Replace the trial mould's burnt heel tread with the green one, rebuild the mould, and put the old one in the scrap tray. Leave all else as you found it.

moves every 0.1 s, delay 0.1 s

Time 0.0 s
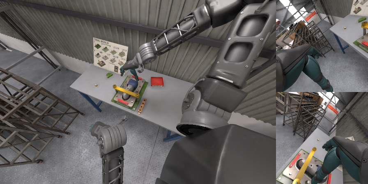C558 R484619352500600500408500539096t515488623i521606624m504606625r487607622e578516330 L456635271500600501592500460096t515512623i521394624m504394625r487393622e474643189 E433558

hold
B501500498
B503500493
B505500487
B508500480
B511500473
B514501466
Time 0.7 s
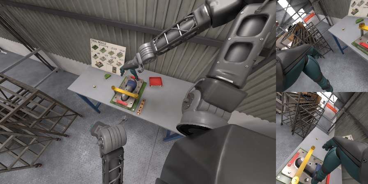C558 R484619352500600500408499539096t515488623i521606624m504606625r487607622e578516330 L456635271500600501592500460096t515512623i521394624m504394625r487393622e474643189 E433558

B516501460
B519501455
B522503449
B526504444
B529505439
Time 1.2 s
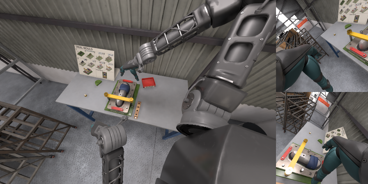C558 R484619353499600500408499539096t515488623i521606624m504606625r487607622e578516330 L456635271500600501592500460096t515512623i521394624m504394625r487393622e474643189 E433558

B531508435
B533510430
B535512427
B536515424
B537518421
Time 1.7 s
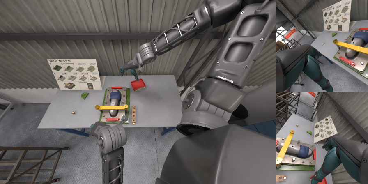C558 R484619352499600500408499539096t515488623i521606624m504606625r487607622e578516330 L456635271500600501592500460096t515512623i521394624m504394625r487393622e474643189 E433558

B538521419
B538524417
B536526416
B535529416
B533531417
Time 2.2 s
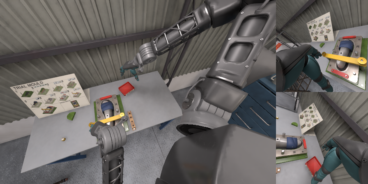C558 R484619352499600500408499539096t515488623i521606624m504606625r487607622e578516330 L455635271500600501592500460096t515512623i521394624m504394625r487393622e474643189 E433558

B530533417
B527534418
B525535420
B522534422
B518533425
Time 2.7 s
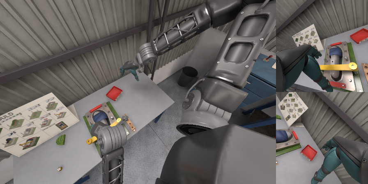C558 R484619352499600500408499539096t515488623i521606624m504606625r487607622e578516330 L456635271500600501592500460096t515512623i521394624m504394625r487393622e474643189 E433558

B514532429
B512531432
B510529436
B508526441
B505523446
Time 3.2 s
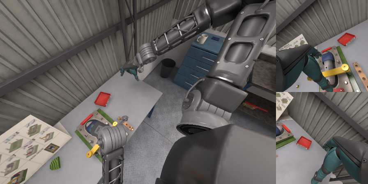C558 R484619352499600500408499539096t515488623i521606624m504606625r487607622e579516328 L455635271500600501592500460096t515512623i521394624m504394625r487393622e473643189 E433558

B503521451
B503518457
B502515464
B501512470
B500509476
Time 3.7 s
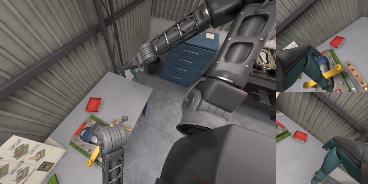C558 R484619352499600500408499539096t515488623i521606624m504606625r487607622e578516330 L455635271500600501592500460096t515512623i521394624m504394625r487393622e474643189 E433558

B500507482
B500504489
hold
hold
hold
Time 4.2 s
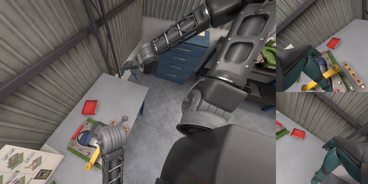C558 R484619352499600500408499539096t515488623i521606624m504606625r487607622e578516330 L455635271500600501592500460096t515512623i521394624m504394625r487393622e474643189 E433558

hold
hold
hold
hold
E507501
E527502
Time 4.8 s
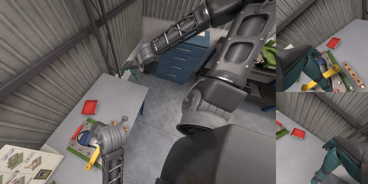C558 R484619352500600500408499539096t515488623i521606624m504606625r487607622e578516330 L455635271500600501592500460096t515512623i521394624m504394625r487393622e474643189 E433558

E558504
E591507
E619509
E638511
E645511
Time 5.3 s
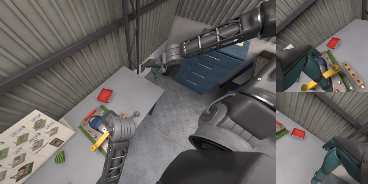C560 R525619351500600500426499568096t515488623i521606624m504606625r487607622e606515299 L471634283500600501574500432096t515512623i521394624m504394625r487393622e462643200 E453559

E641511
E624509
E597507
E562505
hold
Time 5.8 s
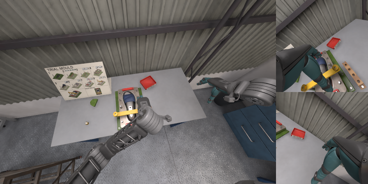C563 R597618305500600501489499599096t515488623i521606624m504606625r487607622e623514213 L512634290501600500511500401096t515512623i521394624m504394625r487393622e450642233 E494563

hold
hold
hold
hold
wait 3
L499502501499502501500
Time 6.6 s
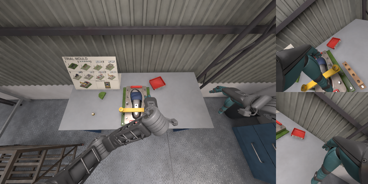C563 R604617294500600501500499600096t515488623i521606624m504606625r487607622e620514199 L518633288501600500500500400096t515512623i521394624m504394625r487393622e450642238 E500563

L497504503499506502500
L494506504498509503500e487499507
L491509505497512504500e482497510
L489510507496514505500e479496511
L486510508496517505500e476495512
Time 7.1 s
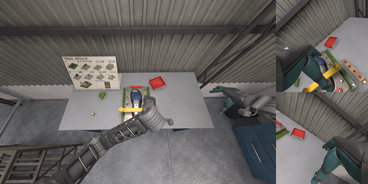C563 R604617294500600501500499600096t515488623i521606624m504606625r487607622e620514199 L515637290495600497484496401096t515512623i521394624m504394625r487393622e442641242 E500563

L483510508495519506500e471494513
L480509509495521506500e468491514
L478507509494523505500e465489513
L474504509494523503500e463487513
L472500508494524502500e461484513
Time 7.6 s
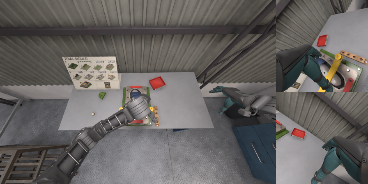C563 R604617294500600501500499600096t515488623i521606624m504606625r487607622e620514199 L505641294483598493452485413096t515512623i521394624m504394625r487393622e429637248 E500563

L471496507494524501500e461481511
L471491507495523500500e461478509
L470487506495522498500e461477508
L470483504496522496500e462476505
L472480502497520495500e464475503
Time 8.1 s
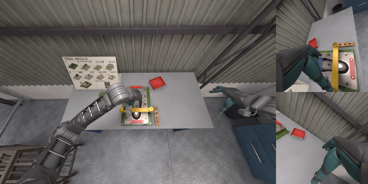C563 R604617294500600500500500600096t515488623i521606624m504606625r487607622e620514199 L489638298478597493420478444096t515512623i521394624m504394625r487393622e407626254 E500563

L474477501498518494500e466474501
L476474500498517493500e469475499
L479473498499515493500e473476497
L482474498500513493500e476477496
L484475498501511493500e478479495
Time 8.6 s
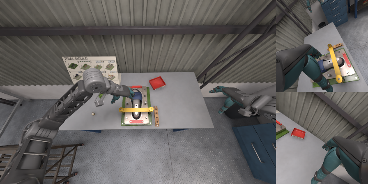C563 R604617294500600501500499600096t515488623i521606624m504606625r487607622e620514199 L475624298488599497403488478096t515512623i521394624m504394625r487393622e387610253 E500563

L486477498501509493500e482483494
L489481497501507494500e486486495
L492485497501505495500e489489495
L494489498500504497500e493492497
L497493499e497495500
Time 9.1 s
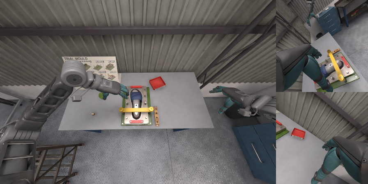C563 R604617294500600500500500600096t515488623i521606624m504606625r487607622e620514199 L469614297499600500400499492096t515512623i521394624m504394625r487393622e380604251 E500563

L499498500500501500500e498498500
hold
hold
hold
hold
R500501500e504504499
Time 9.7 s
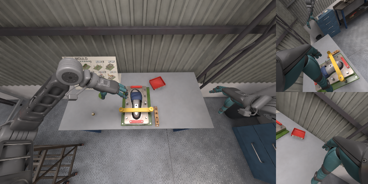C563 R604617294500600500500500600096t515488623i521606624m504606625r487607622e620514199 L469612297500600500400500494096t515512623i521394624m504394625r487393622e379602251 E500563

R500502501e507508497
R499503502500499501500e510512497
R499504502500498501500e512515496
R498504503500497501500e515519496
R496506503499497502500e517524496
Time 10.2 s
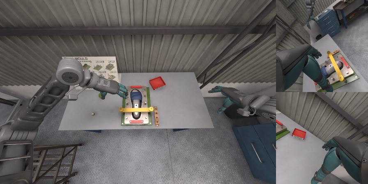C563 R604619295499600501498499600096t515488623i521606624m504606625r487607622e624519198 L469612297500600500400500494096t515512623i521394624m504394625r487393622e379602251 E500563

R493507503499497502500e518528497
R491508504499495502500e518532499
R488509505499494502500e519536500
R484509506498492503500e518539504
R479509507498490503500e517541507
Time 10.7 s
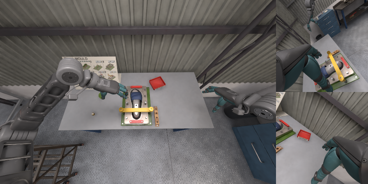C563 R598623297495600498489501599096t515488623i521606624m504606625r487607622e634535197 L469612297500600500400500494096t515512623i521394624m504394625r487393622e379602251 E500563

R475509507498489503500e515544510
R471508507498487503500e512545514
R466506507499485503500e508546519
R463504508499483503500e505545523
R460501507499481503500
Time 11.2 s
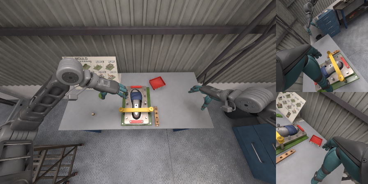C563 R582627300490599493464503593096t515488623i521606624m504606625r487607622e641559203 L469612297500600500400500494096t515512623i521394624m504394625r487393622e379602251 E500563

R457498505500480502500
R455496504501479502500e493539533
R454494503501477501500e490534536
R454491502502477501500e487529537
R456490499503477501500e483526537
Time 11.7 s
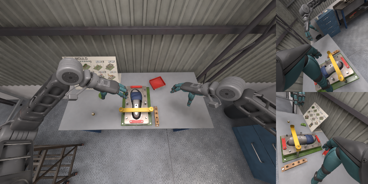C563 R558625303491599489430502571096t515488623i521606624m504606625r487607622e639581221 L469612297499600500400499494096t515512623i521394624m504394625r487393622e379602251 E500563

R458488497503477500500e482521536
R460487496503477499500
R463486495504478499500
R466487494504480499500
R471488493504482499500
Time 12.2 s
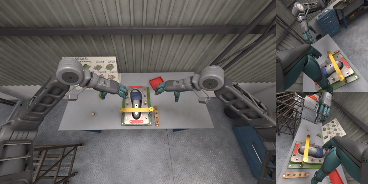C563 R536618301496600493406499535096t515488623i521606624m504606625r487607622e629593240 L469612297499600500400499494096t515512623i521394624m504394625r487393622e379602251 E500563

R475489494504484499500
R479490494503486499500
R483491495502488499500
R487493496502491500500
R491496497502494500500
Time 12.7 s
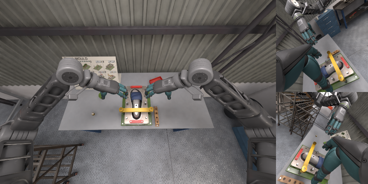C563 R525613298500600499400500509096t515488623i521606624m504606625r487607622e620596252 L469612297500600500400500494096t515512623i521394624m504394625r487393622e379602251 E500563

R495498498
R498499499500499500500
R500500500
hold
hold
hold
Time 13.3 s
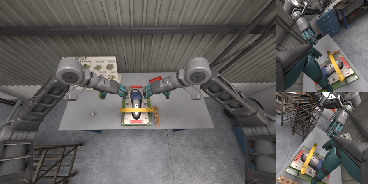C563 R523612297500600500400500504096t515488623i521606624m504606625r487607622e618596255 L469612297500600500400500494096t515512623i521394624m504394625r487393622e379602251 E500563

Lr500502501
Li501500500m501500500r500525500
Li502500500m502500500r501555484
Lr502560458
Li502500500r502540445
Lr502513462
Lr501502483
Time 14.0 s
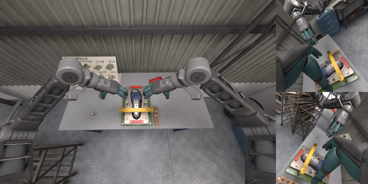C563 R523612297500600500400500504096t515488623i521606624m504606625r487607622e618596255 L469612297500600500400500494096t515512623i523395624m506394625r489459576e379602251 E500563

Lr500500495
hold
Rr500498500
Ri501500500m501500500r500475500
Ri502500500m502500500r501445484
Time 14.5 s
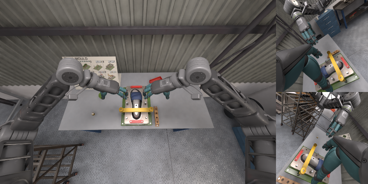C563 R523612297500600500400500504096t515488623i521606624m504606625r487606622e618596255 L469612297500600500400500494096t515512623i524395624m506394625r490459566e379602251 E500563

Rr502440459
Ri502500500r503460446
Rr502487462
Rr501498482
Rr500500495
